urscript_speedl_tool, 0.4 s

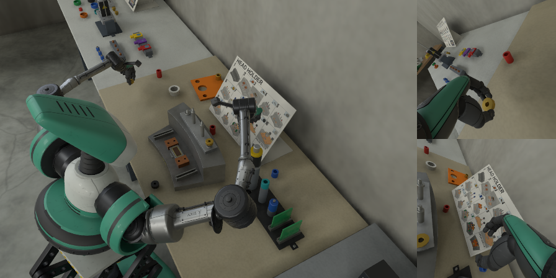R 127 919 902, 0 100 0, 33 0 95, 50, tips 15 14 124, 24 80 125, 6 79 125, -10 40 67, -22 39 59. L -405 1102 1415, 0 100 0, -9 0 -100, 23, tips 14 -28 124, 24 -64 126, 6 -67 125, -10 -43 56, -22 -42 51. Base. Camera 1168, 0 74 67, 100 1 0

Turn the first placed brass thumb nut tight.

speedl(in_tool([0.202, -0.051, 0.083, 0.00, 0.00, -0.59]), a=5) # right
rq_move(142) # right
set_thumb([0.000, 0.001, 0.000]) # right
set_index([0.000, 0.001, -0.003]) # right
set_middle([0.002, 0.000, 0.000]) # right
set_ring([0.000, 0.000, -0.003]) # right
set_little([0.002, 0.000, 0.001]) # right
speedl(in_tool([0.197, 0.171, -0.071, 0.00, 0.00, 0.20]), a=5) # left
rq_move(234) # left
set_thumb([-0.001, 0.007, 0.005]) # left
set_index([0.000, -0.004, 0.000]) # left
set_middle([-0.001, -0.003, 0.000]) # left
set_ring([0.000, 0.000, 0.000]) # left
set_little([0.000, 0.000, 0.000]) # left
set_base([0.000, 0.000, 0.000])
